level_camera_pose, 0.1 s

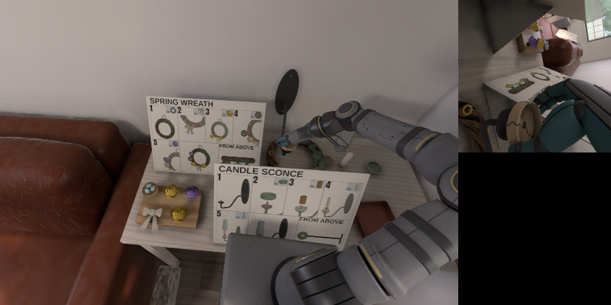R 205 593 459, -9 90 43, -98 0 -21, 54, tips 13 5 105, 18 71 105, 3 71 105. Base. Camera 777, 0 82 58, 100 0 0
R551648365491590543402500479054t500500500i500500500m500500500 B500500500

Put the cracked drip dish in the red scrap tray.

R555636363496590544401500490039t500512500i500491500m500496499
